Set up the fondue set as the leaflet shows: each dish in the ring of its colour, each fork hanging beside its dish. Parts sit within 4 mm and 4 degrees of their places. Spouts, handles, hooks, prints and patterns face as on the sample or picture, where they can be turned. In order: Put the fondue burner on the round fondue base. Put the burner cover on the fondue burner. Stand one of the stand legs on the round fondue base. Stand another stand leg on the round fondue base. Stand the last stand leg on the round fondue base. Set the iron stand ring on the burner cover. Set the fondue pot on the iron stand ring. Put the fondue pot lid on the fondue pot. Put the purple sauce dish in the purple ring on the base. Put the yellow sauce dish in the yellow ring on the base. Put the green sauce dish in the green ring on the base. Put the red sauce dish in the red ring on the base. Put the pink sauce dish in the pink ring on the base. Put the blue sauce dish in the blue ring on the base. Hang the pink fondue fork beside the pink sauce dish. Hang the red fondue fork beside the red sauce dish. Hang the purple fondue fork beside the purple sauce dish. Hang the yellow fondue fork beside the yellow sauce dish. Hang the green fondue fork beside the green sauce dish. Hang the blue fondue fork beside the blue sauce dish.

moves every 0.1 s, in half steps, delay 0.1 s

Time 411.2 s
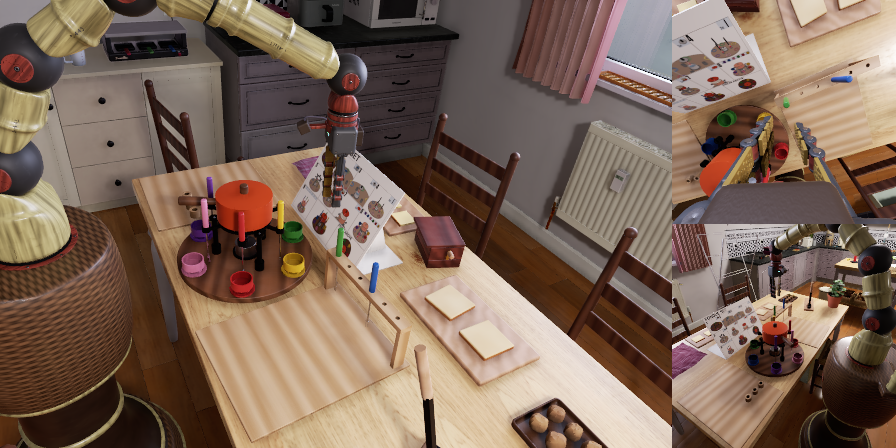C535 R514652497499600500521500402034e418544478

R507556493
R498544498
R496528501
R496514499
hold
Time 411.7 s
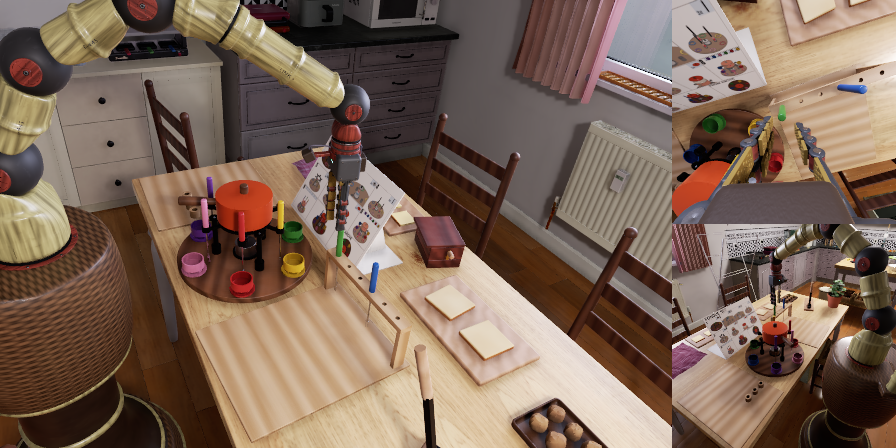C535 R517667495499600500526500403034e425550478

hold
R498496500
hold
hold
hold
hold
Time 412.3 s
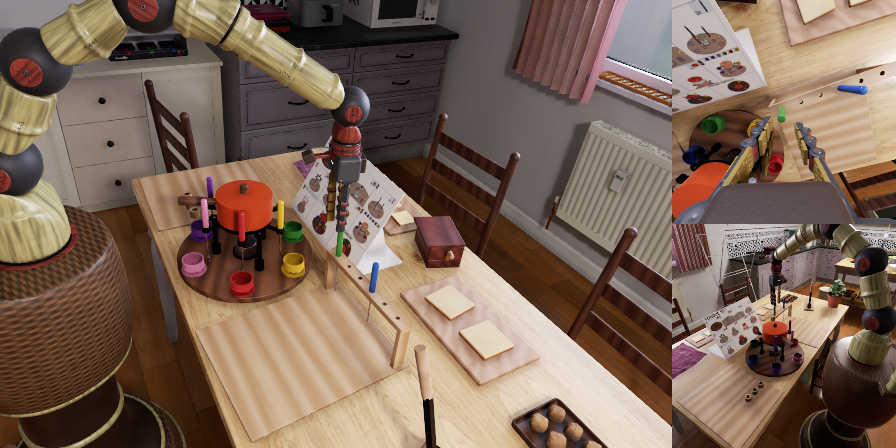C535 R517668495500600500526500403034e425550478

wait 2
R498502502
R501514506
R505538507
R507558507
R507562505
R505550503502500498466
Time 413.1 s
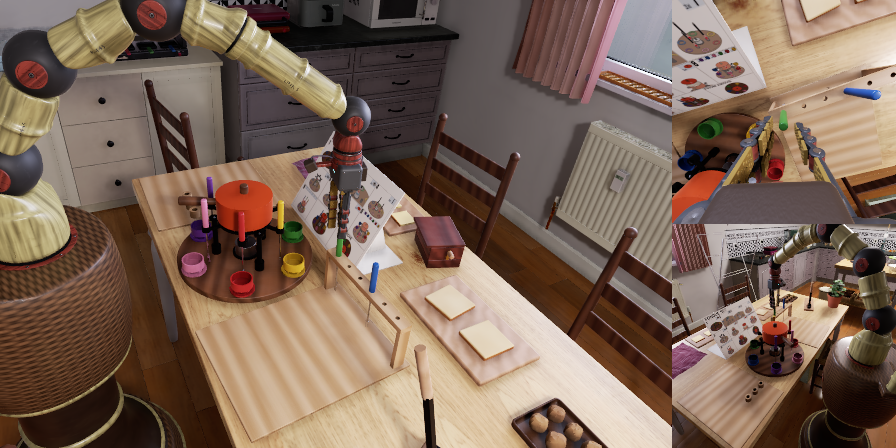C535 R519676496499600500526500403034e429555479

R500528502
R496512499
hold
hold
hold
